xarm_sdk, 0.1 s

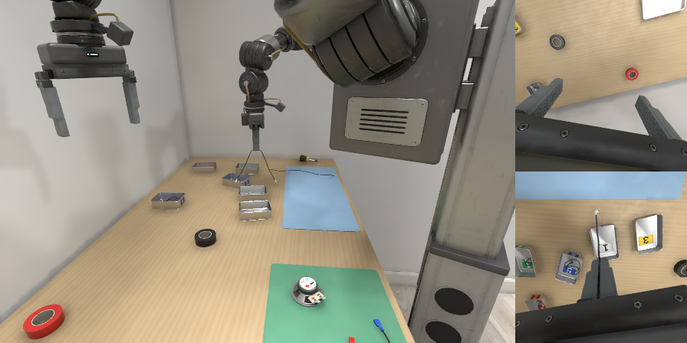R 473 -60 185, -1 0 -100, -66 75 1, 1. L 448 427 354, 0 0 -100, 0 100 0, 110. Base. Camera -38 641 433, 55 -75 -36, -81 -58 -3
right.set_servo_cartesian([473.5, -59.7, 185.2, 179.7, -0.3, -138.7])
right.set_gripper_position(7)
left.set_servo_cartesian([448.3, 426.6, 353.6, 180.0, 0.0, 180.0])
left.set_gripper_position(850)
base.move(0.0, 0.0, 0.0)

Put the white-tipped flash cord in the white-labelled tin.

right.set_servo_cartesian([481.0, -45.4, 185.4, 179.8, -0.1, -149.5])
right.set_gripper_position(15)
left.set_servo_cartesian([448.0, 426.8, 353.9, 180.0, 0.0, 180.0])
